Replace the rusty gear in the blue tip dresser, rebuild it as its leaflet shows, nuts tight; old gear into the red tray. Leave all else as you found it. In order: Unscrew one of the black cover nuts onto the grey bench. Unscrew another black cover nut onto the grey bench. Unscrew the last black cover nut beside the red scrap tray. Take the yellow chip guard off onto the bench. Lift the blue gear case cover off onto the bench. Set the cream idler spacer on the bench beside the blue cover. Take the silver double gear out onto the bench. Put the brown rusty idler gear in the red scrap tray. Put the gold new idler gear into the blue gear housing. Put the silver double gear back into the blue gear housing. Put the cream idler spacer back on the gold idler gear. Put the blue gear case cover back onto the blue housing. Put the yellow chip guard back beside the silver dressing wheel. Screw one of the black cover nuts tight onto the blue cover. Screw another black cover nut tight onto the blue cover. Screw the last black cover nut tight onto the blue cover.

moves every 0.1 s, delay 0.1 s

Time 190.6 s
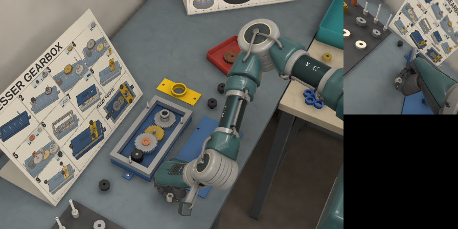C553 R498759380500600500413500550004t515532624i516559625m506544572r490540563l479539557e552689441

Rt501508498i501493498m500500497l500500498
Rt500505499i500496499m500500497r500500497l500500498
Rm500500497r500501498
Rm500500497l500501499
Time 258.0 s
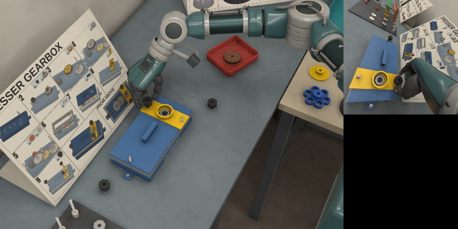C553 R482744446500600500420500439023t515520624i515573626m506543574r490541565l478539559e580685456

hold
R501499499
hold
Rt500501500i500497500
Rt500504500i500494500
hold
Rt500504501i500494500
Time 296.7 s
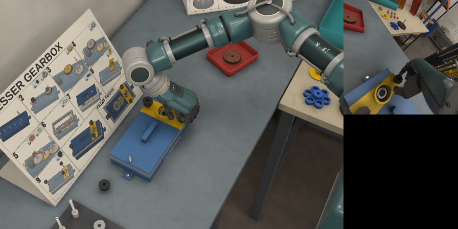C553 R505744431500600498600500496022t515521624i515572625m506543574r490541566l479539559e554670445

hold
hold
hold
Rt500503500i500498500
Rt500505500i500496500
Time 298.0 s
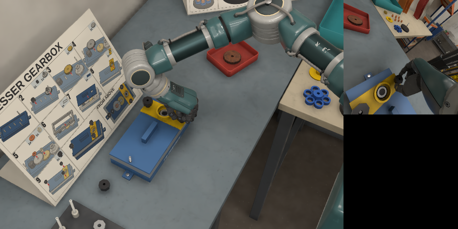C553 R506744432500600500600500496012t515528625i515568625m506543574r490541566l479539559e554669444

R501499499500536500500t506544476i508457475m500500497
R500499499500551500500m500500497r500500497e516507511
R500499499500557500500t507544476i509457475m500500497r500500497l501501498
R501498498500559500500m500500497l501501498e532503518
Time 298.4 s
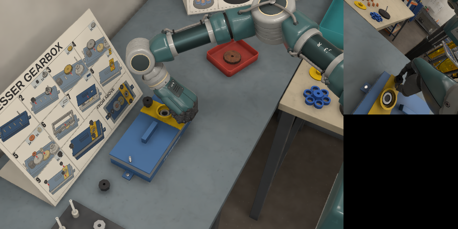C553 R506745432500600500586500449008t514531624i516565625m507543571r490540563l479540557e558672447

R502498498500559501500m500500497r500500497l500501498
R501499497500559501500
R501498497500559500500m500500497r500501497l500500498
R501498497500559500500e549493514
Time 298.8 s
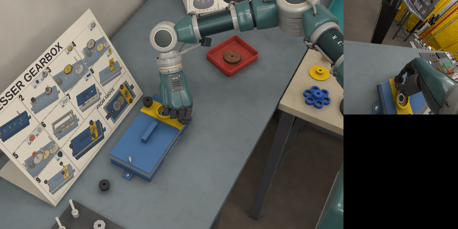C553 R506745433500600501516501401008t514531624i515566625m507543567r490540560l479541554e575673455

R501499497500557501500m500500497r500501498l500501498
R500499497500553501500
R500498497500545501500m500501498r499501498l500501498
R500499497500535501500e519484501
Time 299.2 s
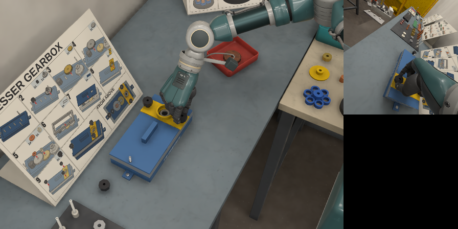C553 R506745433501600501438501422008t514531624i515566625m507544564r490542557l478542552e594670459

R499499497501529501500
R499499497501528501500
R499499497501528501500e505490499
R499499497501527501500e506503500
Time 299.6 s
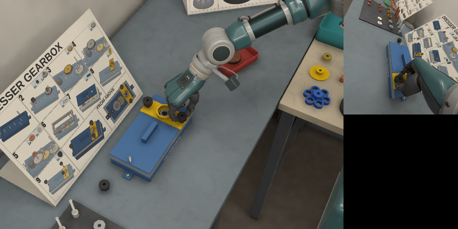C553 R506744432501600500409501459009t514531624i515565625m507544563r490542556l478542551e600663460

R499499498501527500500e510516502
R499499498501527501500e508521502
R499499498501529501500
R498499499501535501500
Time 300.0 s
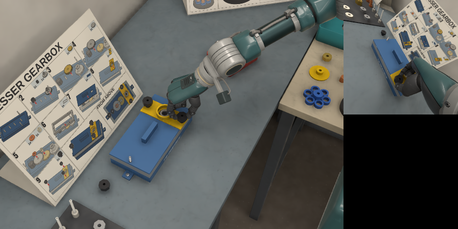C553 R506744432501600499400501498009t514531624i515566625m507544563r490542556l478542551e603667460

R498499499501541501500
R498498499501541501500
R498498499501535500500
R498498499501530500500
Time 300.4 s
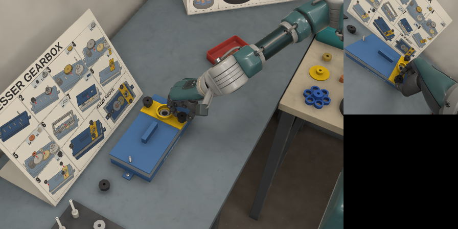C553 R506745432500600499414501551009t514531624i515565625m507544563r490542556l478542551e597672460

R498498499501528500500e474502496
R498498500501528500500t510544476m500501500r500501500
R498498500501528500500
R499498500502528500500
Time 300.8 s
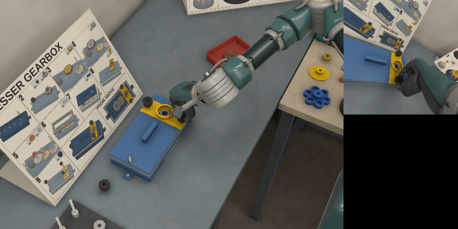C553 R506745432500600498443502582009t511531624i516565625m507545563r490542556l478542551e586674458

R499498500501528500500t514544476i509457476e474503493
R499498500501528500500
R500498500501528499500
R500498500501528499500
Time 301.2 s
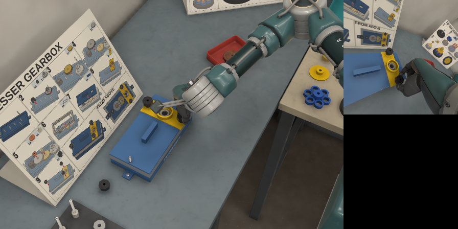C553 R506745432500600499480501598009t510531624i516565625m507545563r490543556l478542551e576676455

R500498499501528500500e479499491
R500498499501525500500t515544475e480493491
R500498499501518499500e486492494
R501498499500512499500e491494496
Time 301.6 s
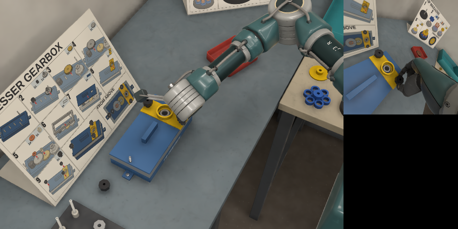C553 R506745432500600500519501598009t509531623i516565625m507545563r490543556l478542551e567677452

R501498499500510500500t518544475e493494497
R501499499500497500500e501502500
hold
R501499499
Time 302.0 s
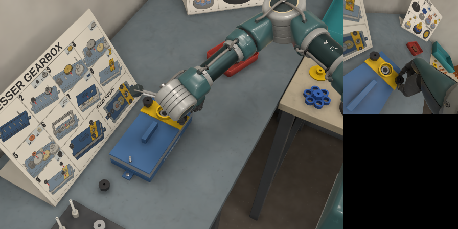C553 R506745432500600500528500596009t509532623i516566625m507545563r490543556l478542551e565675451

Rt518544474i509457476
hold
Rt512529488i504472489
Rt502505499i501495499
Rt500499500i500501500
Rt500499500i500502500
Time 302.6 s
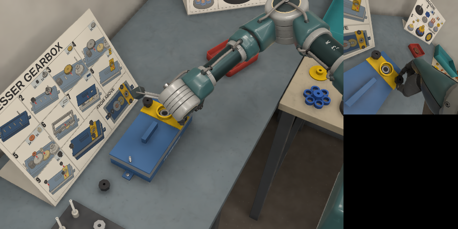C553 R506745432500600500525500597010t510530624i516566625m507545563r490543556l478542551e566676451

Rt501499500i500502500
Rt501499500i500502500
R500496498t503491500i500508500m500499503r500499502l500499502
R500488498t504490500i499508500m500498507r500499504l500499503
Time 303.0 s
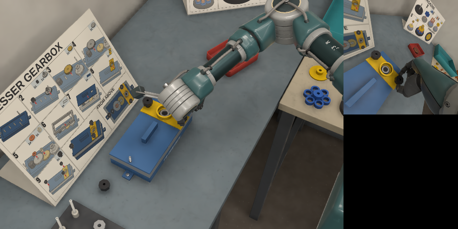C553 R506744432500600499525501597015t510527624i516569625m507545563r490543556l478542551e566676451

R497480496501496500500t504494500i499505500m500498507r500497505l501498506e497478500
R491477490501486500500i499500500m500499507r500499506l500499504
R482480482500474500500i500497500m500500505r500500504
R475490476500463500500t501501500r500501503l500500502e497488498
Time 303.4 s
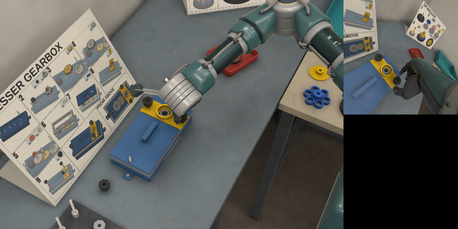C553 R503737429500600500512500599024t514520624i515575625m507543572r490540562l478540556e565669451

R469498471500455500500r500500502e495490497
R465501467500449500500r500500502e498500499
R463501466500446501500l501500501e500503500
R463502465500445501500r500499501l501500501e501502501
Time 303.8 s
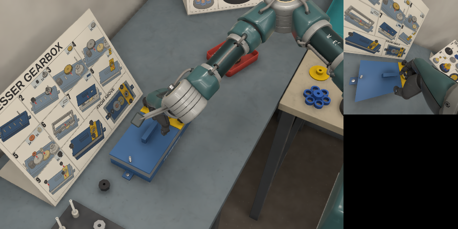C553 R489736417501600500446501584023t515520624i515573625m507543574r490541565l478540558e563666449

R462502465500445501500e498500499
R462503465500444501500l500499501e495501497
R464502467499447501500e490501494
R469500472499455501500e487498492
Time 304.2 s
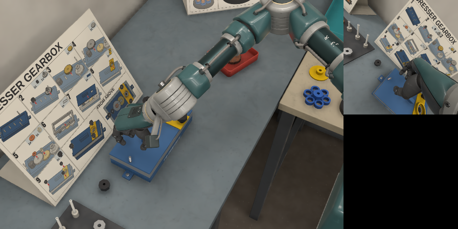C553 R473737403501600501402501519023t515520624i515573625m507543574r490540566l479539559e561666448

R474501475499462501500
R476503477499465501500
R477509478499466501500
R478515479499468501500
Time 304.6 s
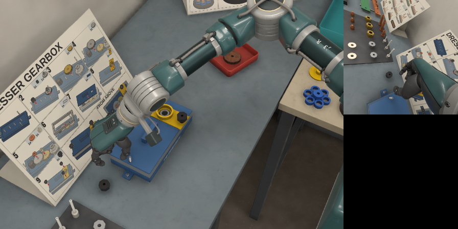C553 R461738393501600501407501463023t515520624i515573625m507543574r490540566l478539559e553666443

R485525485499477501500
R493532492499488501500
R498526497
R500514498500499500500
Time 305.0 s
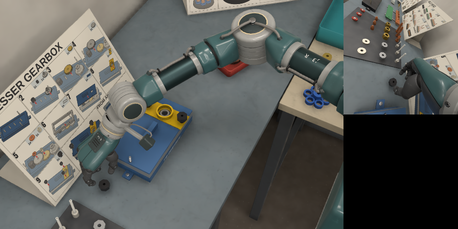C553 R456749388500600499421500439023t515520624i515573625m507543574r490540566l478539559e546678437

R501505499
R501502498
hold
hold
R501505498e498501498
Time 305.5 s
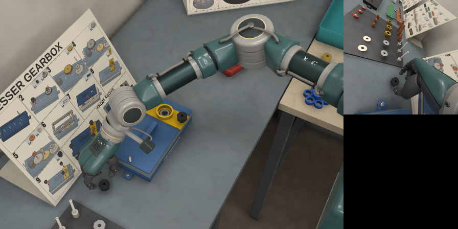C553 R456751388500600499421500438023t515520624i515573625m507543574r490540566l478539559e546681437

R501511498501501501500
R501513498
R501511498
R501506499
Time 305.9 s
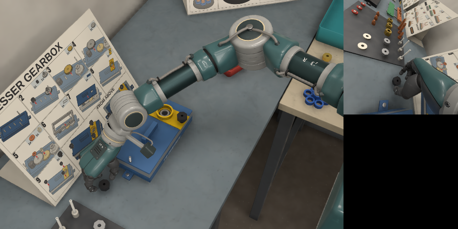C553 R456755388499600500421499439023t515520624i515573625m507543574r490540566l478539559e545682436

hold
hold
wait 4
Rt500504500i499496500
hold
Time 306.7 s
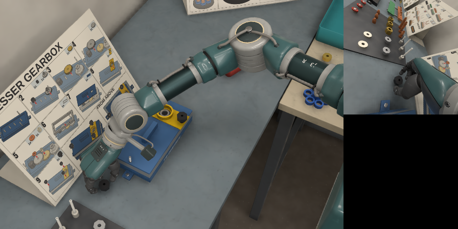C553 R456757388499600500421499439022t515520624i515573625m507543574r490540566l478539559e545683436

Ri500496500
Rt500503500i500495500
Rt500503500i500495500
Rt500503500i500495500
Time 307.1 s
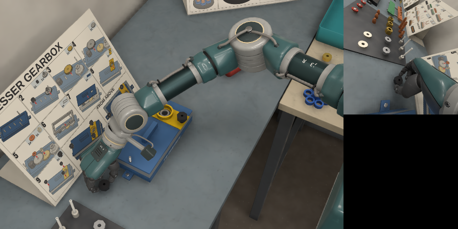C553 R456757388499600500421499439015t515525624i515567625m507543574r490540566l478539559e545683436

Rt500503500i500495500
Rt500502500i500497499
Rt501508498i502491497m500500499r500501498l501501499
Rt501515496i502485495m500500497r500500497l501500497
Rt502517495i503485495r500500497l501500497
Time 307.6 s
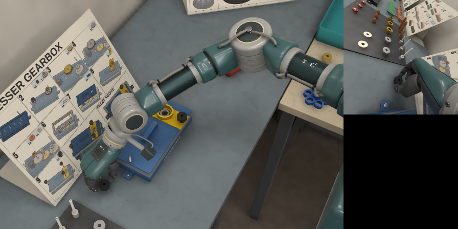C553 R456757388499600500421499439013t515526624i515564625m507543574r490540565l479539559e545683436

Ri502484495m500500497r500500497l501500497
Rm500500497r500500497
Rt501516496i502484495m500500497r500500497l500500498
Rm500500497r500500497l500500498
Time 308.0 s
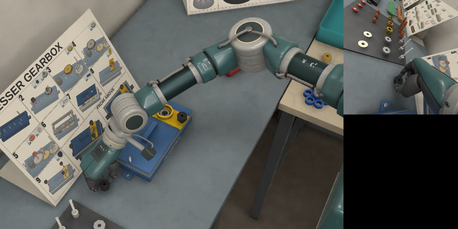C553 R456757388499600500421499439011t515527624i515564625m507544570r490540562l479539555e545683436

R500497498
R500493498m500500497r500501497l500501498
R501481498
R501465499m500500497l500501498
